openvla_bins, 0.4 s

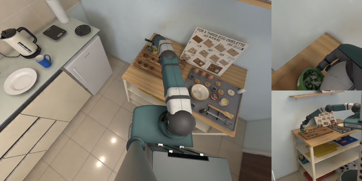R 149 -453 1067, -27 33 90, 35 -84 42, 29, tips 15 15 124, 16 75 125, 6 45 63. Base. Camera 1722, 0 -39 -92

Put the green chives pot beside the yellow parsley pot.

128 131 134 128 128 128 39 128 128 128 128 128 128 128 128 128 128 128 128
